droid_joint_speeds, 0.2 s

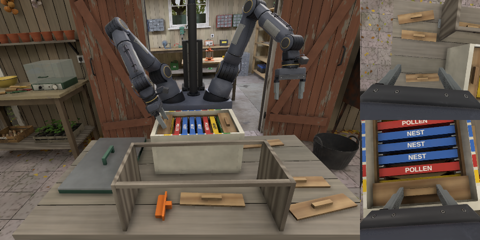R joints 28 28 27 121 -15 35 -81, 375 -155 215, 0 41 -91, 100 0 0, 79. L joints -2 6 -30 106 -10 47 -25, 408 411 339, 26 0 -97, 0 -100 0, 92. Torso joints 558. Base. Camera 1251 -23 639, -90 -6 -43, -4 100 -5

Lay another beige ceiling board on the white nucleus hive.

[0.03, -0.08, 0.06, -0.01, 0.06, 0.10, -0.03, 0.16, 0.11, 0.39, 0.01, -0.07, 0.17, -0.22, -0.06, 0.06, 0.000, 0.000, 0.000, 0.00]
